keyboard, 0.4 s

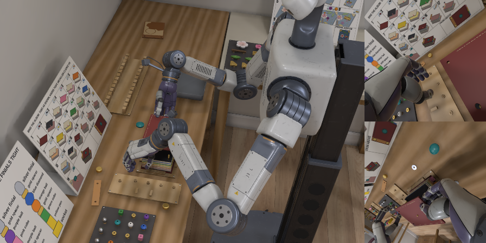R -20 1195 1383, -12 14 -98, -12 98 15, 0, tips 17 44 122, 21 58 125, 4 56 124, -13 54 121, -27 56 109. L -70 1230 1170, 0 100 0, 99 0 -17, 31, tips 15 -24 125, 21 -70 126, 4 -70 126, -12 -70 122, -28 -72 110. Base. Camera 1325, 4 66 75, 100 -6 0

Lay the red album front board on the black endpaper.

R> f18 s1 i4 q1 thumb -1 -1 1 ring 0 -2 -1 L> x1
